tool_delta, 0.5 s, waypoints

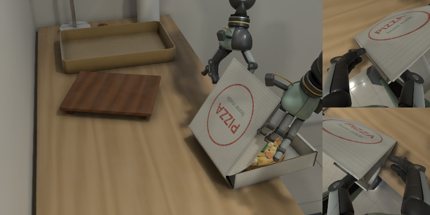R 194 614 1048, -12 87 -47, -82 18 55, 70, tips 0 -45 145, 23 40 147, 0 43 147, -23 102 129. L 265 612 829, -37 88 29, 34 -17 93, 69, tips 0 45 145, 23 -33 147, 0 -43 147, -23 -100 131. Base. Camera 791, -1 56 83, 100 1 0

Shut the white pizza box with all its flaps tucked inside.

R501501501500500500501t500500500i500503500m500500500r500500500 L499499501499499499499t500499499i500491500m500500500r500497497 B500500500
